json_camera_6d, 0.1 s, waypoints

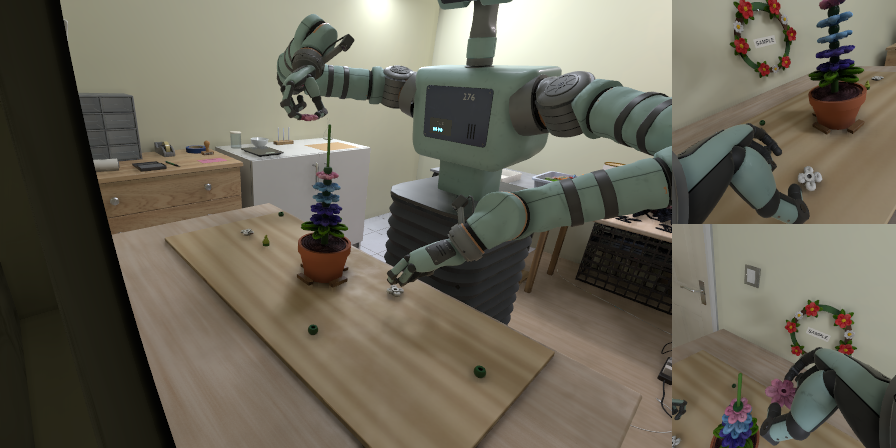R -50 -192 674, 30 95 0, -72 23 -65, 21, tips 14 16 91, 14 62 91, 5 38 53. L 126 102 658, -29 62 72, 87 -14 47, 28, tips 13 -12 91, 13 -67 92, 5 -37 62. Camera 1207, 5 -93 -37
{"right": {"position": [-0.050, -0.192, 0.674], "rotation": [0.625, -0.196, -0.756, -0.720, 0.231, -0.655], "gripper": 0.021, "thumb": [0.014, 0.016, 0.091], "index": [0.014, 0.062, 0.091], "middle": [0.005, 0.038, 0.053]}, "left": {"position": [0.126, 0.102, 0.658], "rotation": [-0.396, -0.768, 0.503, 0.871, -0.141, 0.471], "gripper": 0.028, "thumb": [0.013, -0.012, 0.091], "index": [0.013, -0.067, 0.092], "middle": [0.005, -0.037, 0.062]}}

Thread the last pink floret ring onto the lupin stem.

{"right": {"position": [-0.030, -0.196, 0.649], "rotation": [0.628, -0.199, -0.752, -0.717, 0.228, -0.659], "gripper": 0.006, "thumb": [0.015, 0.023, 0.089], "index": [0.015, 0.055, 0.090], "middle": [0.005, 0.038, 0.053]}, "left": {"position": [0.126, 0.101, 0.658], "rotation": [-0.386, -0.769, 0.510, 0.876, -0.133, 0.463], "gripper": 0.028, "thumb": [0.013, -0.012, 0.091], "index": [0.013, -0.067, 0.092], "middle": [0.005, -0.037, 0.062]}}
